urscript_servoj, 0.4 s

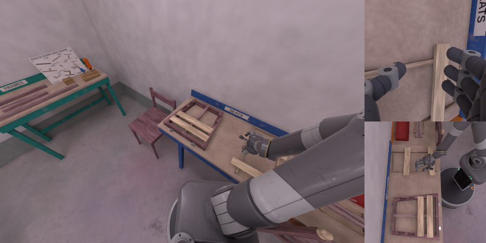R joints 69 26 28 143 -19 -22 16, 462 -245 124, 59 -12 -80, 67 -47 57, 61, tips 0 -43 175, 30 41 178, 0 41 178, -30 41 178. Torso joints 770. Base. Camera 16 163 854, 63 5 -77, 8 -100 0
servoj([1.1989, 0.4479, 0.4969, 2.5005, -0.3332, -0.3875, 0.2797])
rq_move(153)
set_thumb([0.000, -0.043, 0.175])
set_index([0.030, 0.041, 0.178])
set_middle([0.000, 0.041, 0.178])
set_ring([-0.030, 0.041, 0.178])
set_torso([0.770])
set_base([0.000, 0.000, 0.0000])

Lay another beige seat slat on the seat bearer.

servoj([1.2341, 0.3578, 0.3901, 2.5062, -0.4458, -0.1243, 0.1541])
set_base([0.000, 0.000, -0.0001])
